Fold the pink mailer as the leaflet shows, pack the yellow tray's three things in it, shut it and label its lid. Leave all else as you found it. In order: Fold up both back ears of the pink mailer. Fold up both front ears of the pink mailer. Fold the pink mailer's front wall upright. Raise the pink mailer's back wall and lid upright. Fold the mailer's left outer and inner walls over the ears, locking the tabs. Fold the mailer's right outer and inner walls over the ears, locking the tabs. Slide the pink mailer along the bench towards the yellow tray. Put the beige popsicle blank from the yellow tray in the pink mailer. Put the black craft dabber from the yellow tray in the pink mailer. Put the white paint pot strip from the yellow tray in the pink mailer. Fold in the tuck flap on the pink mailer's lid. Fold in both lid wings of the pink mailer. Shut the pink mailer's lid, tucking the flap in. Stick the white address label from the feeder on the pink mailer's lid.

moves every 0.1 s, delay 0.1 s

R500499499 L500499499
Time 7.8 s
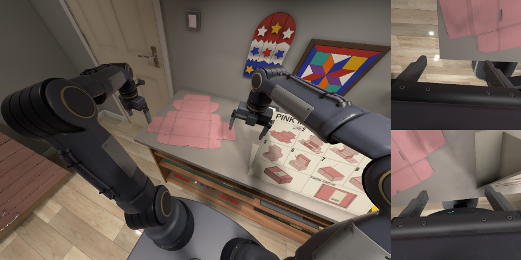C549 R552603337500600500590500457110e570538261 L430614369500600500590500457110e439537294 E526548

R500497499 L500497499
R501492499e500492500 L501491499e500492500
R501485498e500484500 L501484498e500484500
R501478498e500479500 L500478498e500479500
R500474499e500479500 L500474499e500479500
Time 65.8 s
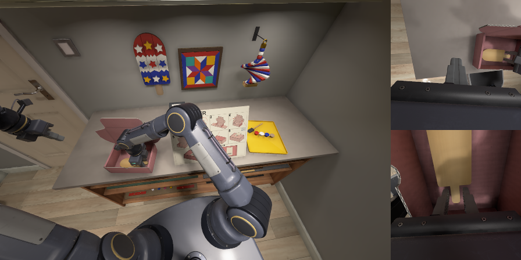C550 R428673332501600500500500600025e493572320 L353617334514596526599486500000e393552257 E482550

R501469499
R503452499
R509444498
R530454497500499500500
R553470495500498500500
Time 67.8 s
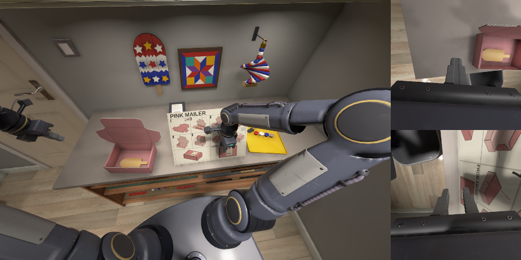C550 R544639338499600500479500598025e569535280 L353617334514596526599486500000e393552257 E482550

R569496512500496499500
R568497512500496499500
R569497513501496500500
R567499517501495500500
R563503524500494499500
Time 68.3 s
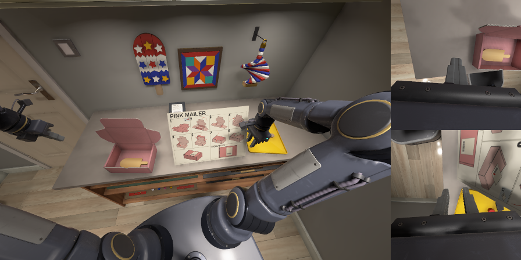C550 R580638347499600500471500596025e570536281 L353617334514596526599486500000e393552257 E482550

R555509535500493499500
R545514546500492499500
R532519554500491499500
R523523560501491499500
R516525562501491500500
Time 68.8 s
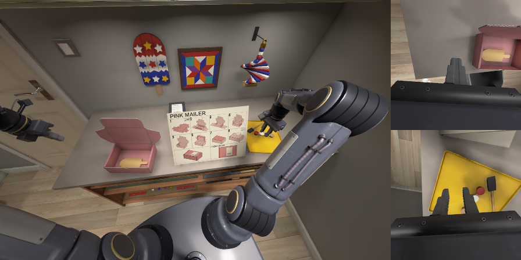C550 R599646370500600499459501591025e576548307 L353617334514596526599486500000e393552257 E482550

R513525562501491500500
R512527561501491500500
R510528556501492499500
R505527537501495499500
R501525518
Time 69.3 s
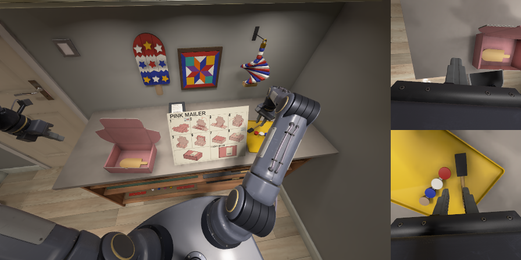C550 R605661398500600499446501584025e580573330 L353617333513596526599486500000e393552256 E482550

R499515505501499500500
R499505501
hold
hold
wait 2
R498499499
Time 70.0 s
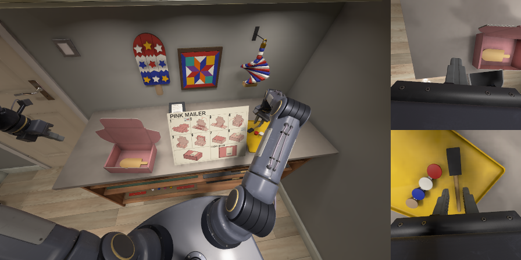C550 R605665400500600500446500584025e580576332 L353617333514596526599486500000e393552257 E482550

hold
hold
R499499499
hold
hold
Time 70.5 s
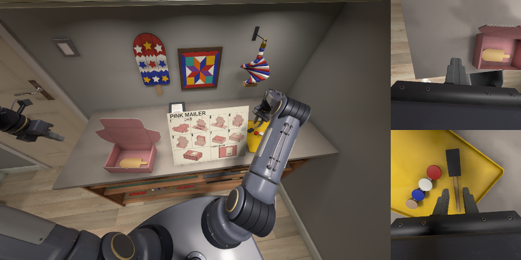C550 R605665400500600500446500584025e580576332 L353617333514596526599486500000e393552257 E482550

R501509500
R501518500500500500482
R500521500
R500517499
R500509499
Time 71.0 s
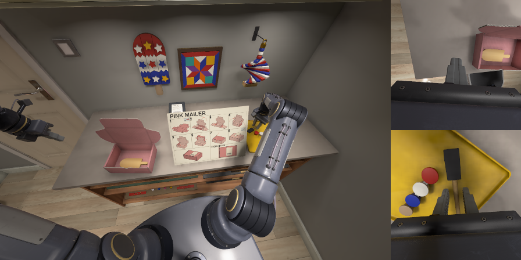C550 R605673400500600500446500584014e581580333 L353617333514596526599486500000e393552256 E482550

R500502499
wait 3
R500498499
R500490499
R500480499
R500475499
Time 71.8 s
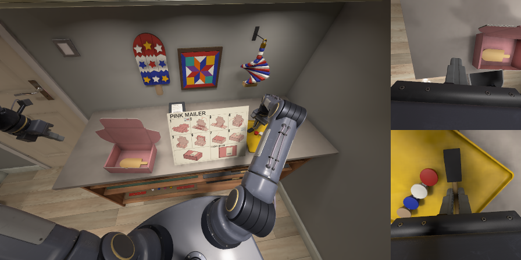C550 R605671400500600500446500584009e580578333 L353617333513596526599486500000e393552256 E482550

R499478499
R500486499
hold
hold
hold
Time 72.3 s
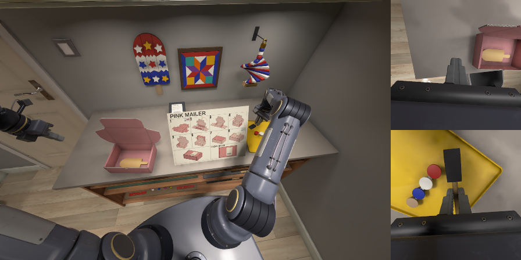C550 R605663400500600500446500584009e580575331 L353617333513596526599486500000e393552257 E482550

hold
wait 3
R499493487500502500500
R498485473500504500500
R496476457501506500500
R494471446500508500500
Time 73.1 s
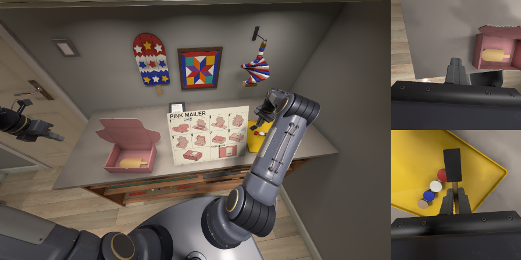C550 R604658390500600500450500587009e580564323 L353617333513596526599486500000e393552256 E482550

R493468440500509500500
R492469441500509500500
R486470442500509501500
R478471442500509501500
R464477450500508500500
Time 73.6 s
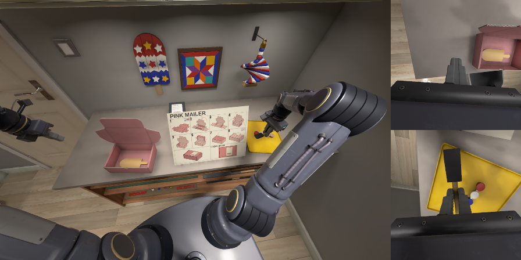C550 R596641356500600502467498594009e575542296 L353617334514596526599486500000e393552257 E482550

R450484459500507500500
R441493473501506501500
R435499481501505501500
R434502487502504501500
R433502488502503501500
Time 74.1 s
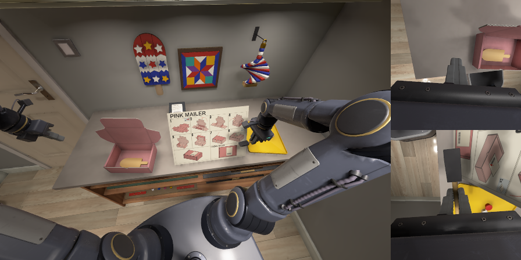C550 R567639345500600504475496597009e569535278 L353617334514596526599486500000e393552257 E482550

R432502488502503501500
R433503488502504501500
R434503489502504501500
R435502489502504501500
R432503488502504501500
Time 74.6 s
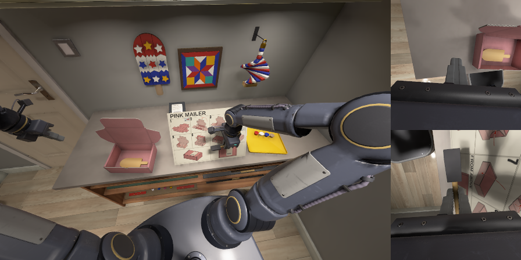C550 R530640339500600509482492598009e568535283 L353617334513596526599486500000e393552257 E482550

R434503489502504501500
R434503489502504501500
R434502490502504502500
R433502492503504502500
R432502495503503501500
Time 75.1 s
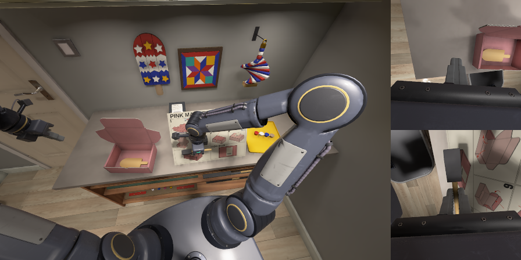C550 R491642333500599514489487599009e554538301 L353617334513596526599486500000e393552257 E482550

R432503498504503501500
R433503502504503501500
R434503507505503501500
R435503511506503501500
R435503513506503501500
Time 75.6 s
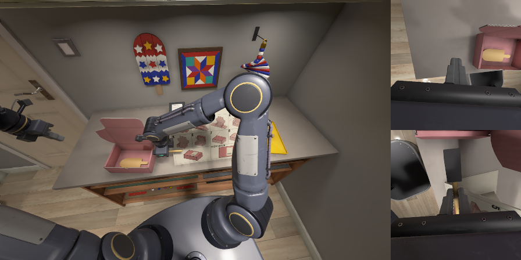C550 R458644335500598521494479598009e524545312 L353617334513596526599486500000e393552257 E482550

R436502515506502501500
R435502516506502502500
R435503515506502502500
R438505514506502501500
R444508514506502501500
